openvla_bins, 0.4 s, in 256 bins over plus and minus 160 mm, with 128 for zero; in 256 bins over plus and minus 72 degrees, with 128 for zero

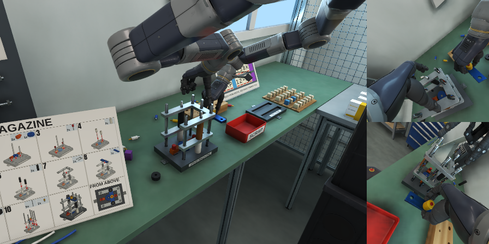R 125 -38 1054, -6 86 50, -74 30 -60, 25, tips 15 28 124, 23 68 125, 6 68 125, -10 43 56, -22 42 51. L 48 -92 883, -5 85 52, 67 41 -62, 96, tips 15 12 123, 23 -104 125, 6 -106 125, -10 -40 66, -22 -39 60. Base. Camera 608, 5 -85 -52

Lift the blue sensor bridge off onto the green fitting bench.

129 169 159 128 128 128 27 128 128 128 128 128 128 128 128 128 128 128 128 128 128 128 128 129 128 128 128 128 255 128 128 128 128 128 128 128 128 128 128 128 128 128 128 128 128 128 128
